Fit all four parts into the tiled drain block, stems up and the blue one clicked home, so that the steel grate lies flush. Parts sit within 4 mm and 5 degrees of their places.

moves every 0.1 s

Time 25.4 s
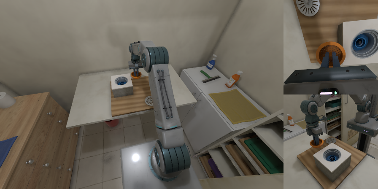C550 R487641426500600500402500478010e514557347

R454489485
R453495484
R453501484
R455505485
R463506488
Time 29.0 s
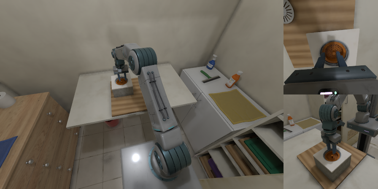C550 R463643414500600500402500478036e502557343

R541481478
R545494475
R547503475
R547508475
R546512475
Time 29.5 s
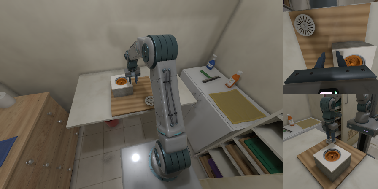C550 R487643401500600500402500478036e515541331

R545514476
R545517476
R544520477
R543522477
R541524478
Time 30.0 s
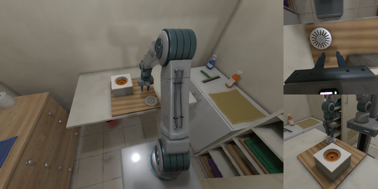C550 R510653388500600500402500478036e525535325

R538527480
R531527483
R519522490
R508514495
R502507499
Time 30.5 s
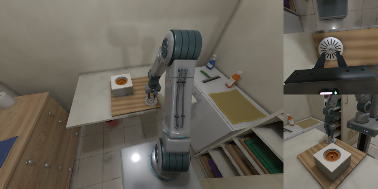C550 R521664382500600500402500478036e530537327

hold
hold
hold
R500513499
R500524499
R499524500
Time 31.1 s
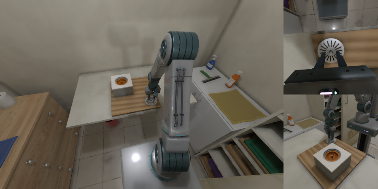C550 R521669382500600500402500478036e529539331

R499515500
hold
R500502500
hold
hold
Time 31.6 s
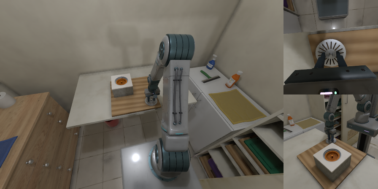C550 R521673382500600500402500478036e529542334

R500499500500500500464
hold
hold
hold
R500498500
R498487501
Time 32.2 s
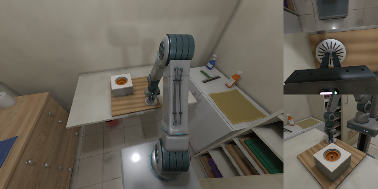C550 R521673382500600500402500478013e529541334

R494474503
R486463507
R478458512
R471458516
R466462518
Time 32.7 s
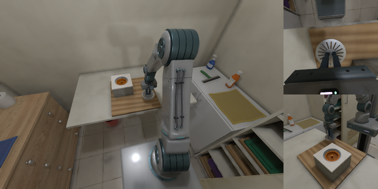C550 R512655387500600500402500478013e526535325

R463466520
R460470521
R458475523
R456479524
R455484525
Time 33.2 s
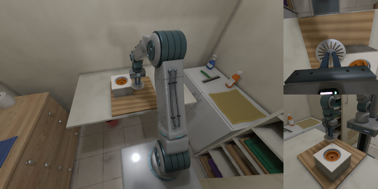C550 R493640397500600500402500478013e518537327

R454489524
R453495525
R453500525
R456507524
R460512522
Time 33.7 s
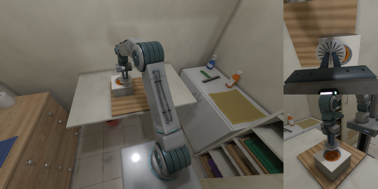C550 R466638412500600499402500478013e505550338

R471512516
R482509510
R493504504
R499501501
hold
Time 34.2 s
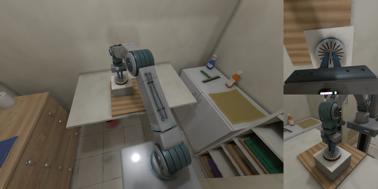C550 R458642417500600500402500478013e499559343

hold
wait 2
R500505500
R500510501
R500513501
R500512500
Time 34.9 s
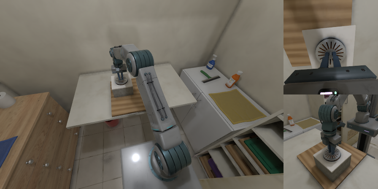C550 R458645417500600500402500478013e499560344

R500509499
R500505500
R500502500
hold
hold
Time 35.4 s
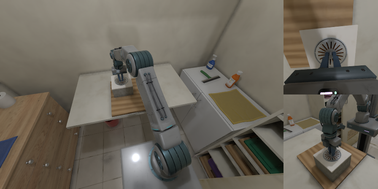C550 R457648417500600500402500478013e498561345

R500501500500500500540
R500501500500500500540
R500500500500500500532
hold
hold
hold
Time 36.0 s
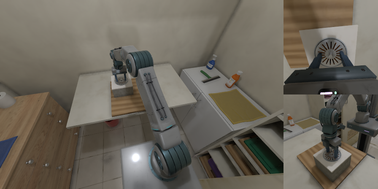C550 R457648417500600500402500478060e498561345

R500495500
R500486499
R501476497
R502468494
R502464490
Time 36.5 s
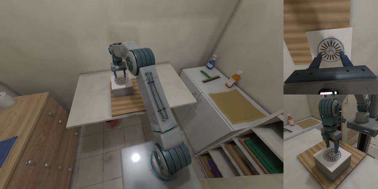C550 R458637415500600500402500478060e500557342

R503466486
R503474485
R503483488500500500500
R502491493
hold
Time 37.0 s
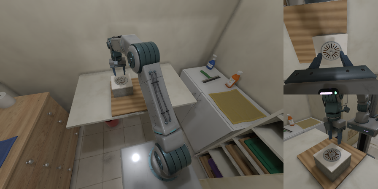C550 R459627409500600500402500478060e502548335

hold
hold
hold
hold
hold
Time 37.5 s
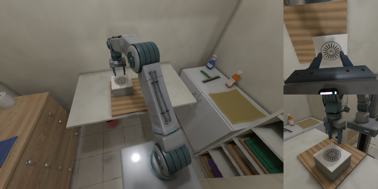C550 R459627409500600500402500478060e502548335

hold
hold
hold
hold
hold
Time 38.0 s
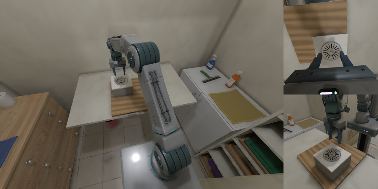C550 R459627409500600500402500478060e502548335

done
